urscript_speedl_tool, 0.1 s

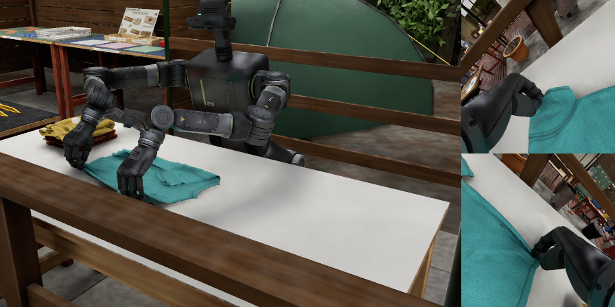R -469 581 1378, -2 100 -2, -55 -3 -84, 0, tips 14 52 119, 22 52 124, 3 56 125, -13 50 121, -28 52 110. L -259 566 1130, 0 100 -1, 55 1 84, 0, tips 17 -53 118, 22 -59 126, 3 -54 124, -13 -51 122, -28 -52 110. Base. Camera 600, 0 36 93, 100 -1 0

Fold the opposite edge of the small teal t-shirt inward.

speedl(in_tool([0.003, -0.012, -0.027, -0.15, -0.01, 0.00]), a=5) # right
rq_move(255) # right
set_thumb([0.000, 0.000, 0.000]) # right
set_index([-0.006, -0.012, -0.006]) # right
set_middle([0.000, 0.000, 0.000]) # right
set_ring([0.000, 0.000, 0.000]) # right
set_little([0.000, 0.000, 0.000]) # right
speedl(in_tool([-0.002, 0.041, -0.068, 0.05, 0.05, 0.00]), a=5) # left
rq_move(255) # left
set_thumb([0.000, 0.000, 0.000]) # left
set_index([0.000, 0.000, 0.000]) # left
set_middle([0.000, 0.000, 0.000]) # left
set_ring([0.000, 0.009, 0.000]) # left
set_little([0.000, 0.000, 0.000]) # left
set_base([0.000, 0.000, 0.00])
